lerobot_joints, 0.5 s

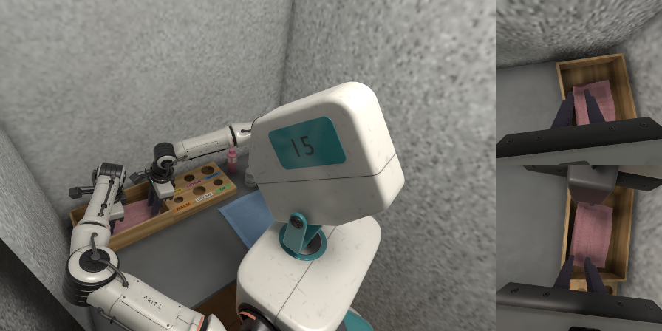R joints 112 4 -113 66 -70 64 -13, 597 32 888, 27 16 -95, 92 -34 21, 27. L joints 109 18 -113 65 95 -78 -65, 643 178 888, 28 17 -95, 92 -34 21, 27. Torso joints 241. Base. Camera -36 363 1666, 44 -61 -66, -79 -61 4
{"right_j1.pos": 111.5, "right_j2.pos": 3.8, "right_j3.pos": -113.1, "right_j4.pos": 65.8, "right_j5.pos": -69.9, "right_j6.pos": 64.0, "right_j7.pos": -13.2, "right_grip.pos": 21, "left_j1.pos": 109.3, "left_j2.pos": 18.2, "left_j3.pos": -112.6, "left_j4.pos": 64.8, "left_j5.pos": 95.3, "left_j6.pos": -78.5, "left_j7.pos": -64.6, "left_grip.pos": 21, "t1.pos": 241.1, "forward.pos": 0.0, "left.pos": 0.0, "turn_left.pos": 0.0}

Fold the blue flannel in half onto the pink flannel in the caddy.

{"right_j1.pos": 115.3, "right_j2.pos": 3.8, "right_j3.pos": -110.5, "right_j4.pos": 65.3, "right_j5.pos": -67.0, "right_j6.pos": 69.7, "right_j7.pos": -13.8, "right_grip.pos": 27, "left_j1.pos": 113.8, "left_j2.pos": 19.2, "left_j3.pos": -111.7, "left_j4.pos": 65.8, "left_j5.pos": 99.2, "left_j6.pos": -82.7, "left_j7.pos": -65.5, "left_grip.pos": 27, "t1.pos": 240.5, "forward.pos": -0.1, "left.pos": 0.0, "turn_left.pos": 0.0}
